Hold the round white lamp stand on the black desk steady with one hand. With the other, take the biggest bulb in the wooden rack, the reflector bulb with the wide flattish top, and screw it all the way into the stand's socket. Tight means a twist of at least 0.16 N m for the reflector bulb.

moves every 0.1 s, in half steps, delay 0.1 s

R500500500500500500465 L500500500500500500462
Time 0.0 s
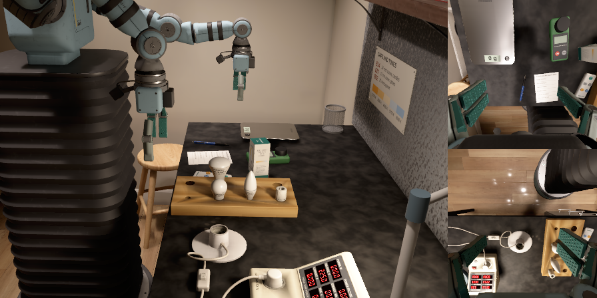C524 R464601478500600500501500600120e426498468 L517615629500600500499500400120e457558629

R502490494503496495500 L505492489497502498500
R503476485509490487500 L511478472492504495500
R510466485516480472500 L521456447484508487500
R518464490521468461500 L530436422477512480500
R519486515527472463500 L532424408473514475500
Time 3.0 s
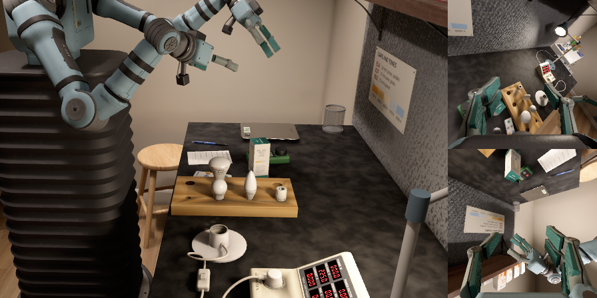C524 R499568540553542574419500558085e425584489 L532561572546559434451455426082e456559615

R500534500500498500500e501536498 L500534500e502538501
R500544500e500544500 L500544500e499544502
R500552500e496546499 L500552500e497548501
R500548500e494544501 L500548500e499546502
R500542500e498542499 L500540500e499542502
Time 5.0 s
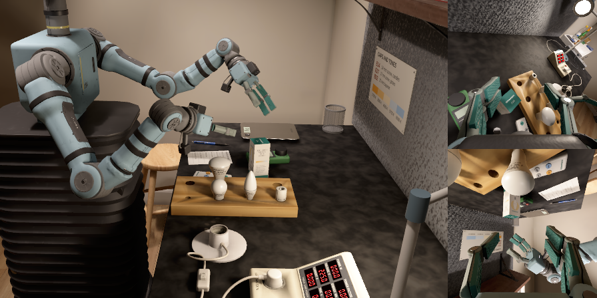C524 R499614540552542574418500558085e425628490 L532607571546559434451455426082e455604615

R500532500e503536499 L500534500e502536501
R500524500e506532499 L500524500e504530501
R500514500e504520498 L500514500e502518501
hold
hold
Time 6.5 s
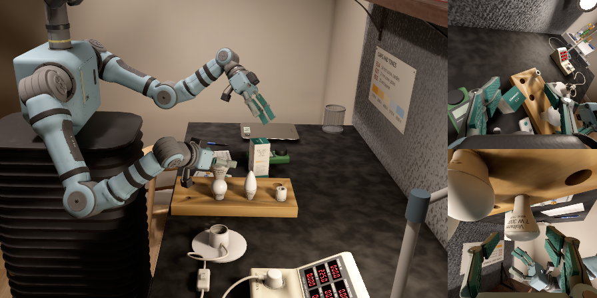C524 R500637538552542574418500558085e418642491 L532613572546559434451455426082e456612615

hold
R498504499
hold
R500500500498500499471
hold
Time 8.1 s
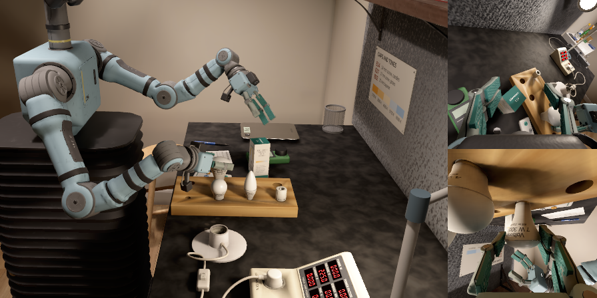C524 R500639538553543573419501558060e417643491 L532613572546559434451455426082e456612615

R500476500
R500458500
R503442502
R519440510494498491500
R541448522485496483500
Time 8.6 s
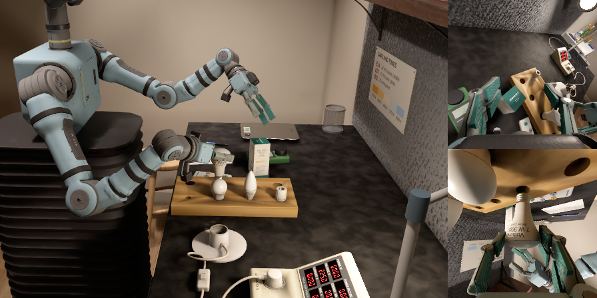C524 R500630538553543573419501558060e422640490 L532613572546559434451455426082e456612615

R572462533467498471500
R593476537450500463500
R599478531437502461500
R591474522430502464500
R576462526425500468500 L498498499
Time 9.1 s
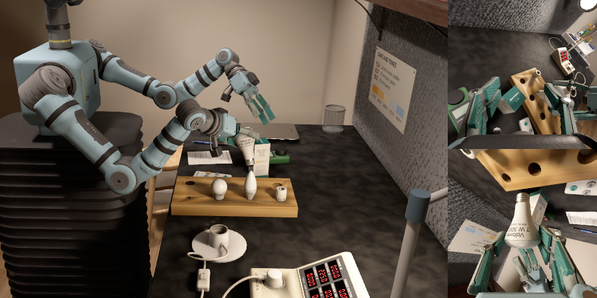C524 R521620546563551558422542547060e442633512 L532613572546559434451455425082e456612615

R561454535427496473500
R537456539442492483500
R516466537462492489500
R506482523480494494500
hold
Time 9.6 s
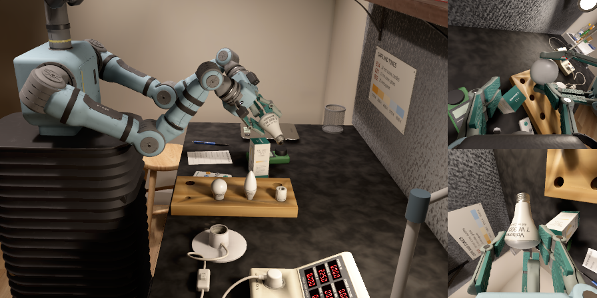C524 R535610555572563530433573508060e453618536 L532613572546559434451455426082e456612615

hold
hold
hold
hold
hold
L496490495497502498500
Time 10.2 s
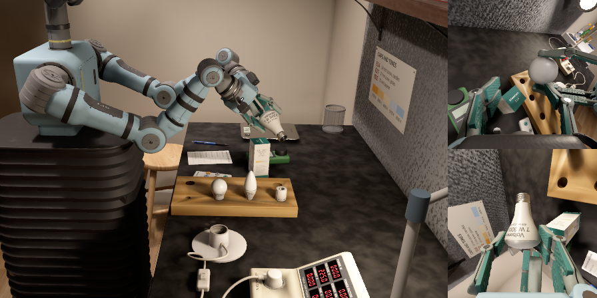C524 R535609556572563529433574505060e453617537 L532613571546559434451455426082e456612615

R500498500 L493482488493504496500
L494472477491506492500
L498466467488508490500
L505478460489506491500
L511496457494504494500
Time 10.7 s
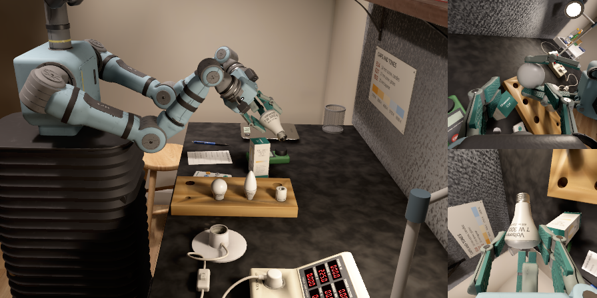C524 R535609556572563529433574505060e453617538 L532607566546551427444453432082e455611613

L516508460
L517516470
L511514479
L507510486
hold
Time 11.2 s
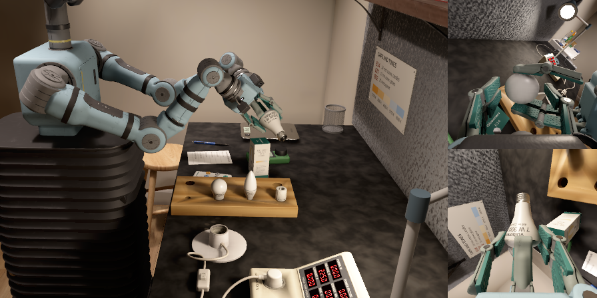C524 R535609556572563529433574505060e453617538 L535609557546549426442453433082e456608610

hold
hold
L500500500500500500474
hold
hold
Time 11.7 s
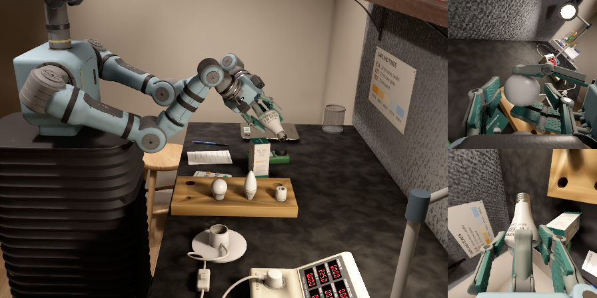C524 R535609556572563529433574505060e453617537 L536610556546549426442453433079e456608610

hold
hold
hold
L500500500500500500495
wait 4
R498500499500500500522
hold
hold
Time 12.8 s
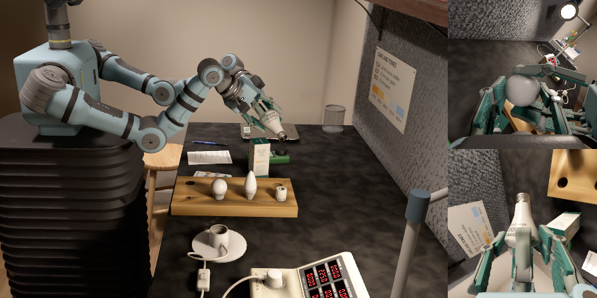C524 R535609556572563529433574505061e453617537 L536610556546549426442453433060e456608610

hold
hold
hold
R494494498
R484486495
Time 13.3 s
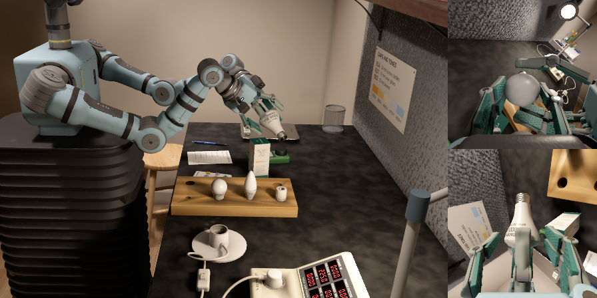C524 R535609556572563529433574505082e453617537 L536610556546549426443453433060e456608610

R473476490
R459464485
R458476470497504493493
R466508449490510482500
R471536428480516472500
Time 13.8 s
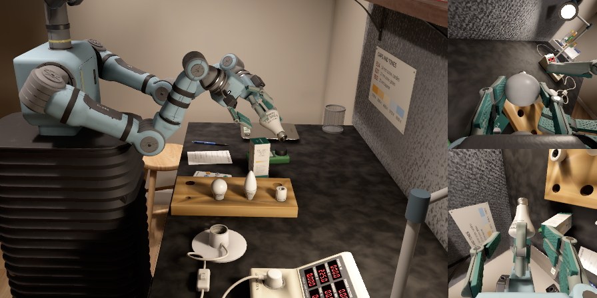C524 R526603550576560526437577506076e452619536 L536610556546549426442453433060e456608610

R471550409471518471500
R466556399460518476500 L493500496493496510500
R459554394452518483500 L482502488482492531500
R460550397446514491500 L473502480474488550500
R462552394439512498500 L467502478471484567500
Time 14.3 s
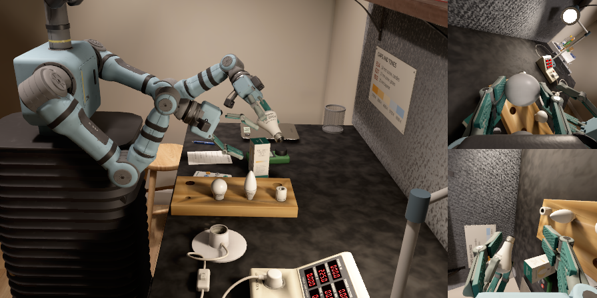C524 R516617524589545496455588485075e435640530 L533611554541549423455438436060e456608609

R465552393435510505500 L465502480469480573500
R465554393430508512500 L467502481468478577500
R462554394428506515500 L469502485470478578500
R459552394424502517500 L470500487473476578500
R455546404422498521500 L473498490476476577500
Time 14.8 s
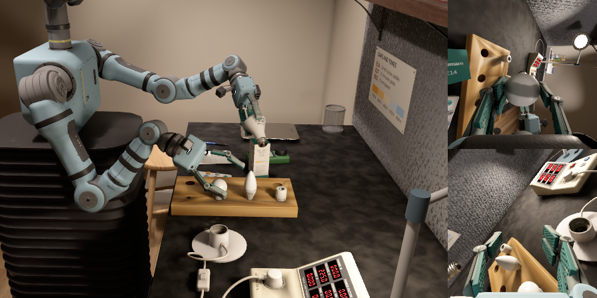C524 R507631496586538465448559438076e417651513 L525611549523549416523413456060e457605610

R450542412418494523500 L475498491476476580500
R454534432427492519500 L478496493479476579500
R465524458445492514500 L477498495481476581500
R477514480466494509500 L479498496482476582500
R490506493 L481498497485478581500
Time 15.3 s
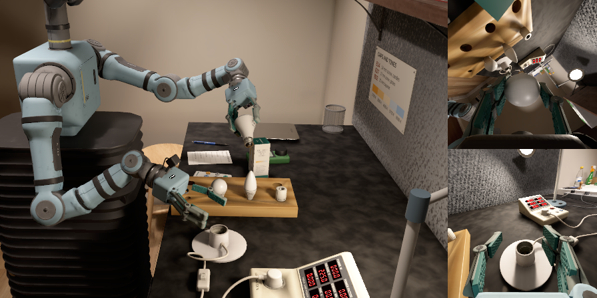C524 R496640478584525452449503414076e395651496 L518611547508542410586451485060e457604611

L479500496487480582500
L480500494488480583500
L480500494491482583500
L477502495494484582500
L476502494496486583500
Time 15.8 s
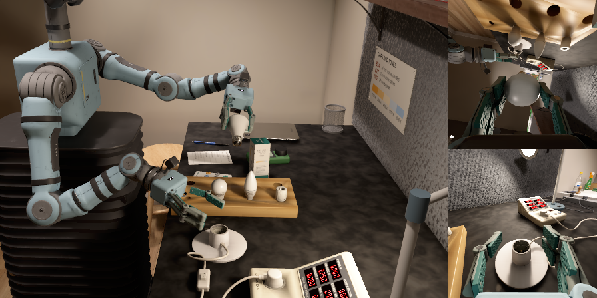C524 R495641477584524451449501414076e393651495 L513611545495534406596527505060e458604612

L472504491497486584500
L473504490502490578500
L475504491501494568500
L483502493501496546500
L492500497501498520500
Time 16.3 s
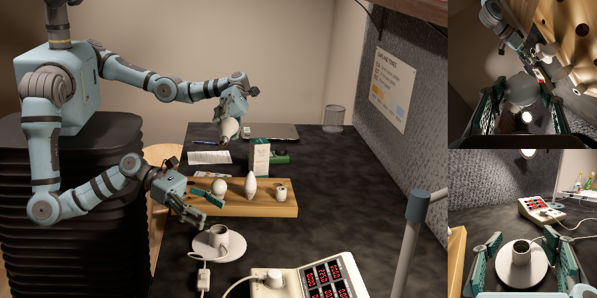C524 R495641477584524451449501414076e393651495 L506612543484525405554583513060e457605611

hold
hold
hold
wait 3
R504510498
R511522495499500502500
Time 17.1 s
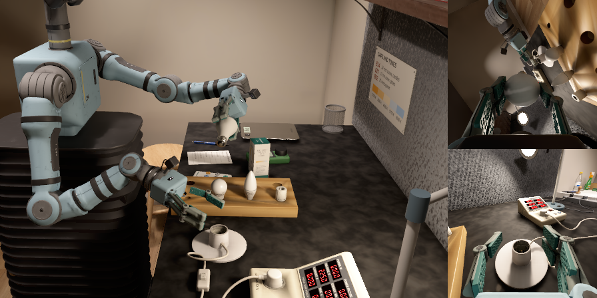C524 R495641477584524451449501414076e393651495 L505612543483525405551585513060e457605611

R514534493
R516540494498498499500
R513540494
R508536496
R504528498
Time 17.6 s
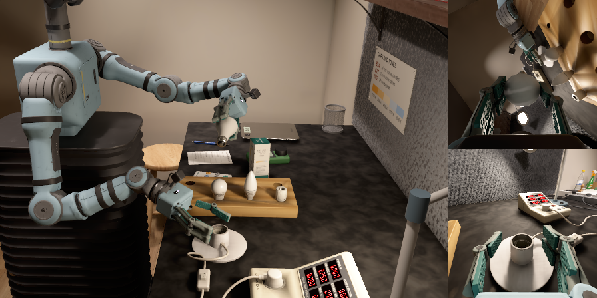C524 R499651476584524451450500414076e393652498 L505612543483525405551585514060e457605611

R502518497
R501510498
hold
hold
R500500500499500502460
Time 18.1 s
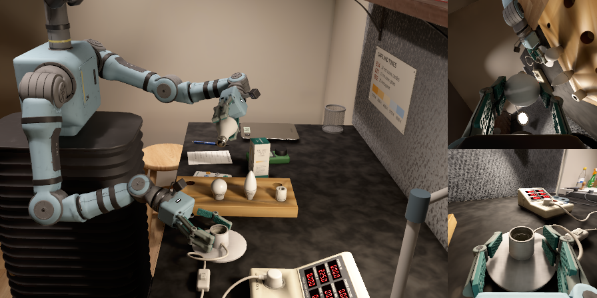C524 R500654475584524451450500413076e393652498 L505612543483525405551585513060e457605611

R500500500499500502460
R500498500500500500460
R499498502501500498470
hold
hold
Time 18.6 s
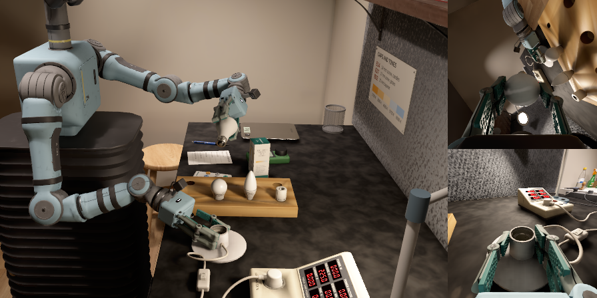C524 R500654475584524451450499413046e393652498 L505612543483525405551585513060e457605611

hold
hold
R499490502
R499480502
R501466503
R501456506501502498500
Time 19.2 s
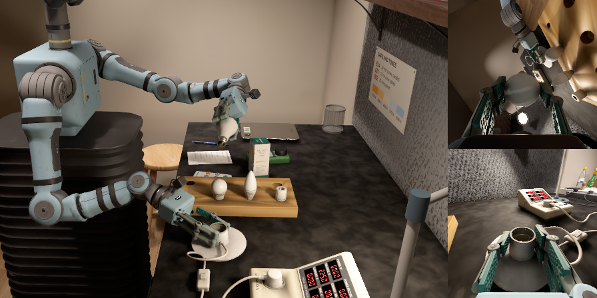C524 R500652475584525451450500413045e393652498 L506612543483525405551585513060e457605611

R499456509509504494500
R500460512518506488500
R501468513533510479500
R500480514546514473500
R497484515550516471500
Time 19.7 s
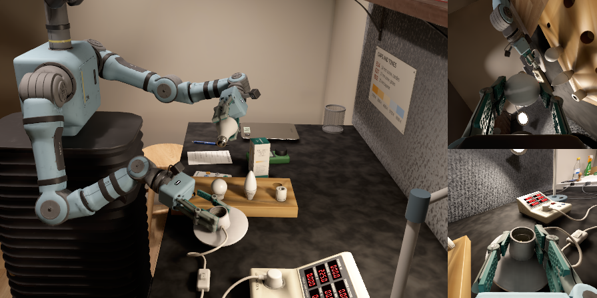C524 R500643478583525451446523419045e397652498 L506612543483525405551585514060e457605611

R497482515551516469500
R497482515553516470500
R497484515553516470500
R497486515551516469500
R498486513553518470500
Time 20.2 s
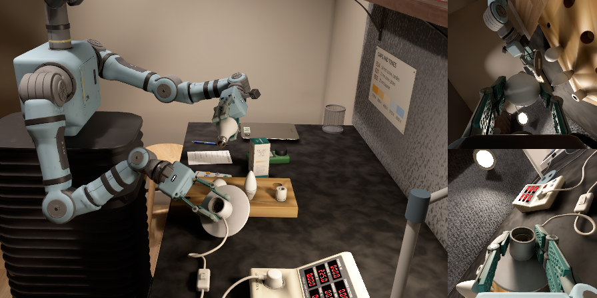C524 R500639482583527451449572453045e400653502 L506612543483525405551585514060e457605611

R498486513553518470500
R498486513553518470500
R498486513552516472500
R498486513553518470500
R497488512553518470500
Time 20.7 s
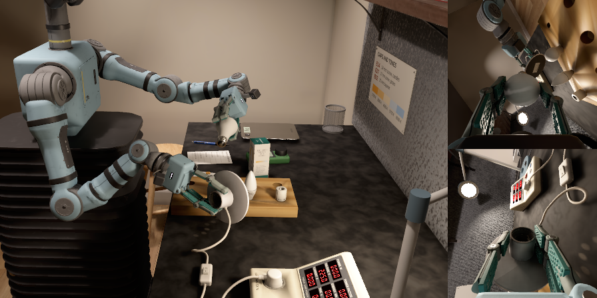C524 R499636485582529451469595504045e403654507 L506612543483525405551585514060e457605611

R496488514553518470500
R498488513552518472500
R498488513552518472500
R498488513553518470500
R498490513555518471500
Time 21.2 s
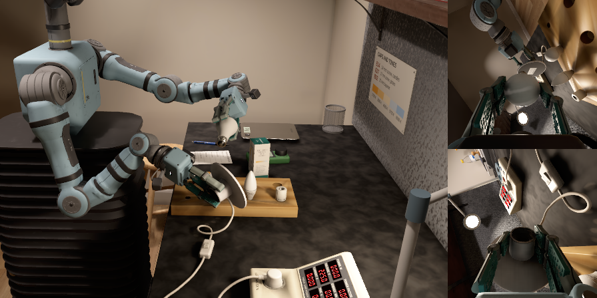C524 R499633488582531451500584554045e406654511 L506612543483525405551585514060e457605611

R498490513554520473500
R498488513552520472500
R497488515552518472500
R497488515554518473500
R498490513554520473500
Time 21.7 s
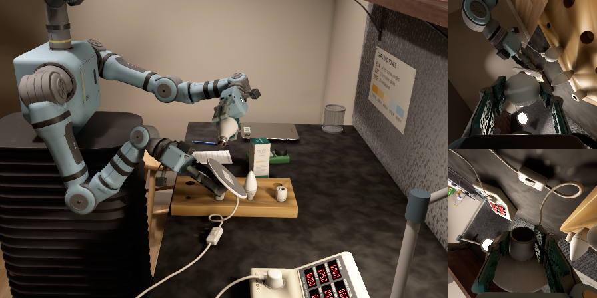C524 R499631492581535453530544585045e409654516 L506612543483525405551585513060e457605611

R499490516554520473500
R499488516551520474500
R499488516554520473500
R499488516554520473500
R498488518553520475500
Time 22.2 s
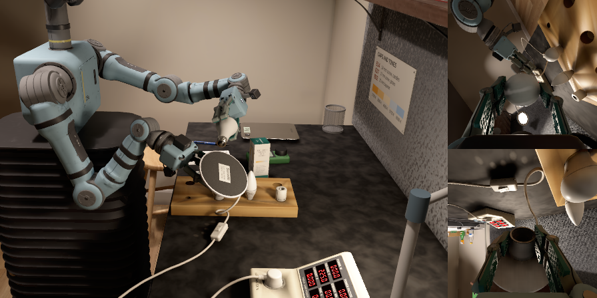C524 R499629496581538456552488584045e413653520 L506612543483525405551585513060e457605611

R498488518553520475500
R500488519553520475500
R498486521554520476500
R498486521553520477500
R500486519553520477500
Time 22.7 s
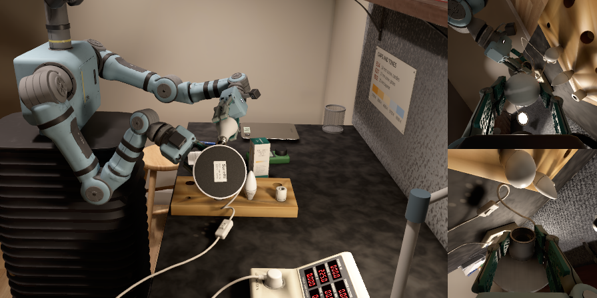C524 R498626502581543461558434548045e418651526 L506612543483525405551585513060e457605611

R500484522554520476500
R500484522553520477500
R499484523555520479500
R499482523554518480500
R499482523552518479500
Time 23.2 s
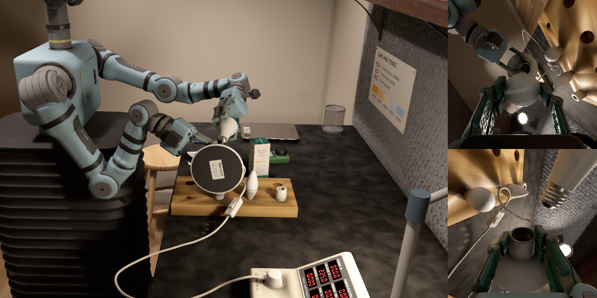C524 R499623507583545467548412500045e421649529 L506612543483525405551585513060e457605611

R498484518540514483500
R498486513528510490500
R500492507513504494500
R499496502
hold
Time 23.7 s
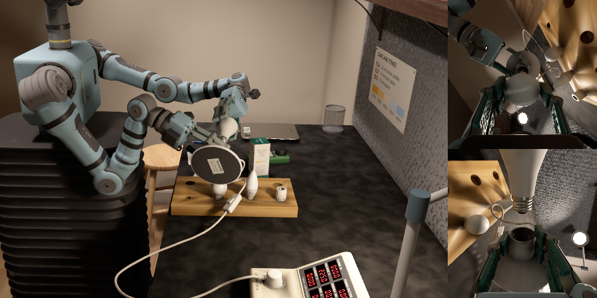C524 R499620511585545472537412470045e423648532 L506612543483525405551585513060e457605611

hold
hold
hold
hold
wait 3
R497494508500502500500 L497498491504500505500
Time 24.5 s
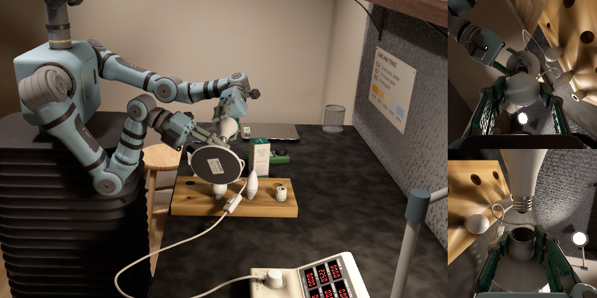C524 R499620510585545472537412470045e423648531 L506612543483525405551585513060e457605611

R497492512502502501500 L493498481508498510500
R498492511 L493498474510498511500
L493498471508498510500
L493502474506498506500
L497504476
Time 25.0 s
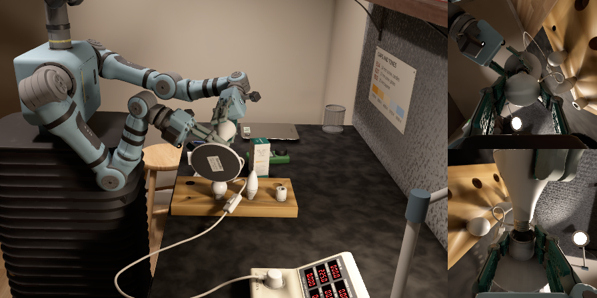C524 R499619512584546471537413469045e424646536 L504612536482530406543588520060e457601607

L495506478
L494506480
L495506482
L495502485
L498500492
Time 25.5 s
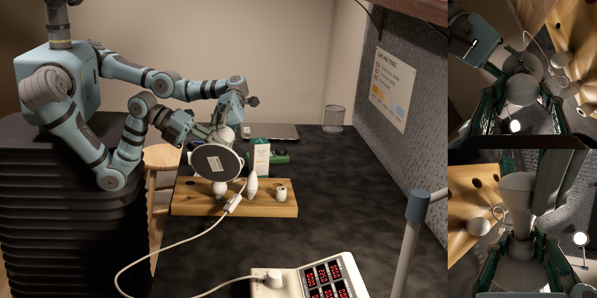C524 R499619512584546471537413469045e424647536 L503614531482530406543588520060e457599604

hold
hold
hold
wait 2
L496498502
hold
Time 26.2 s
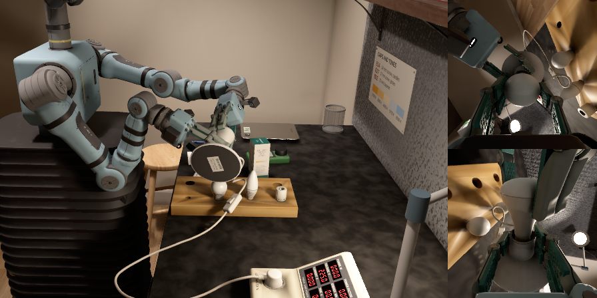C524 R499619512584546471537412469045e424647536 L503614530482531406543588521060e457599604

hold
hold
L497500498
L496502495
L496500495
hold
